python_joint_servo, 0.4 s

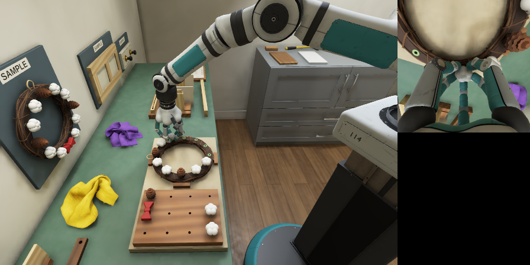R joints 51 70 60 0 50 4, 494 -529 78, 0 0 -100, 58 -81 0, 30, tips 0 -23 146, 22 -7 146, 14 18 145, -14 18 146, -21 -7 146. Torso joints 864. Base. Camera 657 154 649, -31 -72 -62, -92 40 -1
arm.servo_j([0.885, 1.215, 1.043, -0.001, 0.877, 0.065])
arm.gripper.move(0.030)
arm.move_thumb(0.000, -0.023, 0.146)
arm.move_index(0.022, -0.007, 0.146)
arm.move_middle(0.014, 0.018, 0.145)
arm.move_ring(-0.014, 0.018, 0.146)
arm.move_little(-0.021, -0.007, 0.146)
torso.move(0.864)
base.move(0.000, 0.000, 0.000)

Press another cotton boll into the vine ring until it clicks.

arm.servo_j([0.885, 1.225, 1.035, 0.000, 0.878, 0.064])
arm.gripper.move(0.034)
arm.move_thumb(0.000, -0.027, 0.146)
arm.move_index(0.024, -0.008, 0.146)
arm.move_middle(0.016, 0.021, 0.145)
arm.move_ring(-0.015, 0.021, 0.146)
arm.move_little(-0.024, -0.008, 0.145)
